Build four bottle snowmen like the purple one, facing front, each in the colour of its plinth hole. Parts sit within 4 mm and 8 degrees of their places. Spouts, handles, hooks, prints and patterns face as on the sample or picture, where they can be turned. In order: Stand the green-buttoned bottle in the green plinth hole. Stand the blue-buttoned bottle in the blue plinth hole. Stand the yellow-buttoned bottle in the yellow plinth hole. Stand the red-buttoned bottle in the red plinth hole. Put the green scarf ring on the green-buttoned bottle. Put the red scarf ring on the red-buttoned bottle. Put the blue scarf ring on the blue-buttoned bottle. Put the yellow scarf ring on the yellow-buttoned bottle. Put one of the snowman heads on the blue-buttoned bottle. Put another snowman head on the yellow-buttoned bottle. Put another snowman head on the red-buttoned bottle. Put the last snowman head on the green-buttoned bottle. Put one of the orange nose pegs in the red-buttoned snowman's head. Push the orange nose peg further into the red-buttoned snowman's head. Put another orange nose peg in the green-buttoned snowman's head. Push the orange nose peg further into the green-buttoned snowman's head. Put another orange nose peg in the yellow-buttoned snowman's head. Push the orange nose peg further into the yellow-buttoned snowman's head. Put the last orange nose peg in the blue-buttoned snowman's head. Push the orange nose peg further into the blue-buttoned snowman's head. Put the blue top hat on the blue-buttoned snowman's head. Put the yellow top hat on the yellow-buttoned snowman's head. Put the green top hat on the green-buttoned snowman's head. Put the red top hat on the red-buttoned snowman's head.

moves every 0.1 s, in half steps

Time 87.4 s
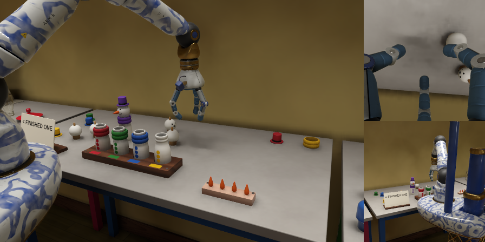C518 R507568478502600502436499577065t500460646i535520647m465520647e444469431

R589534564502500496500
R576544555502500496500
R563550546502500496500
R540546529
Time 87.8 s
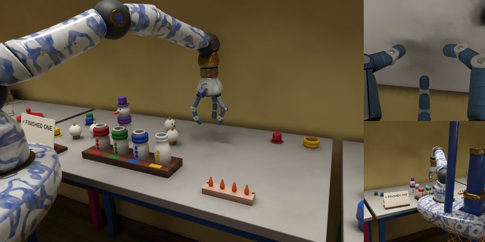C518 R523577489503600502436500577065t500460646i535520647m465520647e456493440

R521540515
R508524505
hold
hold
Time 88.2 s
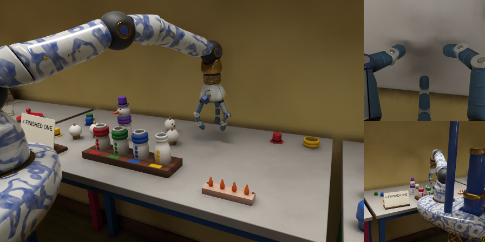C518 R524581490503600503436500577065t500460646i535520647m465520647e458499441

hold
B500498500
B499494500
R500500500 B498488500
